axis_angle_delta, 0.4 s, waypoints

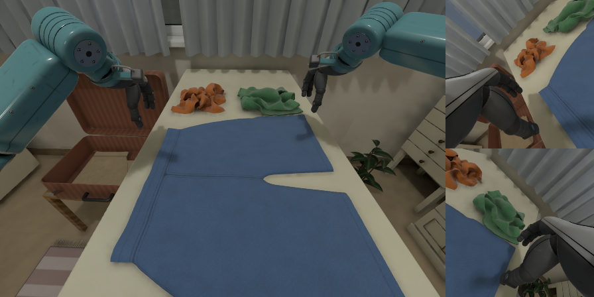R 741 -308 900, 6 -1 -100, 99 -13 6, 70, tips 15 3 125, 21 88 126, 4 89 125. L 704 159 899, 6 -1 -100, -99 13 -6, 69, tips 15 -5 124, 21 -88 126, 4 -90 125. Base. Head -5 41. Camera 258 -7 1149, 75 -7 -65, -9 -100 0

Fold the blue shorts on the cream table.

right position: 4.0 -2.1 -1.9; rotation: 0.02 0.99 -0.10 0.4; gripper: 5.8; thumb: 0.0 0.6 0.0; index: 0.0 -0.6 0.0; middle: 0.0 -0.6 0.0
left position: 2.8 -2.1 -1.8; rotation: 0.10 0.99 0.00 0.4; gripper: 5.6; thumb: 0.0 -0.6 0.0; index: 0.0 0.7 0.0; middle: 0.0 0.8 0.0
base: 0.0 0.0 0.0
